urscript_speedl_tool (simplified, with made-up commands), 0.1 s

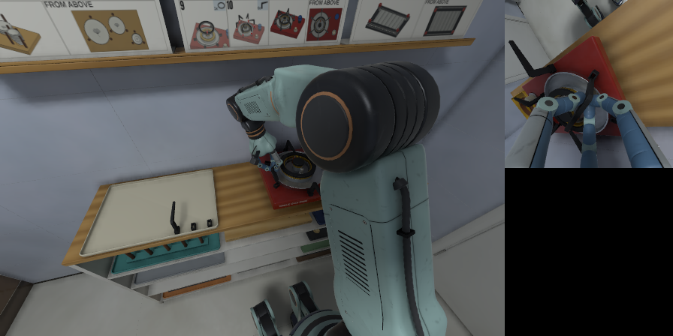R 76 446 451, 40 91 -7, -63 33 71, 3, tips 0 -14 146, 5 5 146, -6 5 145. Base. Head -23 45. Camera 584, 0 71 71, 100 0 0

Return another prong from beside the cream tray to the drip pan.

speedl(in_tool([0.005, -0.004, 0.020, 0.00, 0.00, 0.00]), a=5)
rq_move(249)
set_thumb([0.000, 0.000, 0.000])
set_index([0.000, 0.000, 0.000])
set_middle([0.000, 0.000, 0.000])
set_base([0.000, 0.000, 0.00])
set_head([0.00, 0.00])
